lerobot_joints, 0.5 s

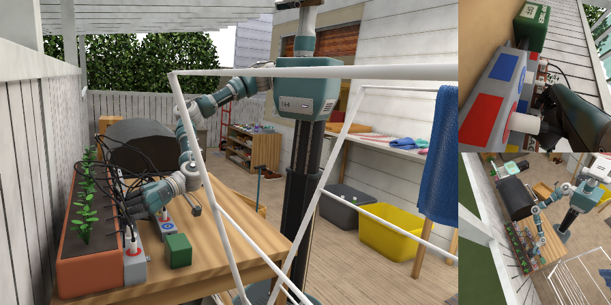R joints 57 29 -94 76 -26 -55 45, 707 -133 61, 68 -59 -43, 70 69 18, 2, tips 14 34 106, 18 60 107, 7 43 70, -10 41 61, -22 40 56. Torso joints 810. Base. Camera 1053 484 421, -76 -61 -25, -64 77 6
{"j1.pos": 57.3, "j2.pos": 29.4, "j3.pos": -93.8, "j4.pos": 76.4, "j5.pos": -25.6, "j6.pos": -54.7, "j7.pos": 45.4, "grip.pos": 3, "thumb_x.pos": 14.4, "thumb_y.pos": 34.3, "thumb_z.pos": 105.9, "index_x.pos": 18.2, "index_y.pos": 60.2, "index_z.pos": 107.1, "middle_x.pos": 6.6, "middle_y.pos": 43.4, "middle_z.pos": 70.2, "ring_x.pos": -9.6, "ring_y.pos": 40.8, "ring_z.pos": 61.2, "little_x.pos": -21.9, "little_y.pos": 40.2, "little_z.pos": 55.9, "t1.pos": 809.9, "forward.pos": 0.0, "left.pos": 0.0, "turn_left.pos": 0.0}

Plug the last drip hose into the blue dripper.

{"j1.pos": 63.0, "j2.pos": 31.7, "j3.pos": -95.8, "j4.pos": 91.0, "j5.pos": -10.9, "j6.pos": -62.0, "j7.pos": 31.7, "grip.pos": 13, "thumb_x.pos": 18.8, "thumb_y.pos": 27.9, "thumb_z.pos": 106.5, "index_x.pos": 17.4, "index_y.pos": 64.7, "index_z.pos": 107.8, "middle_x.pos": 6.5, "middle_y.pos": 43.8, "middle_z.pos": 73.6, "ring_x.pos": -9.6, "ring_y.pos": 40.3, "ring_z.pos": 65.6, "little_x.pos": -20.9, "little_y.pos": 38.8, "little_z.pos": 59.2, "t1.pos": 810.2, "forward.pos": 0.0, "left.pos": 0.0, "turn_left.pos": 0.0}
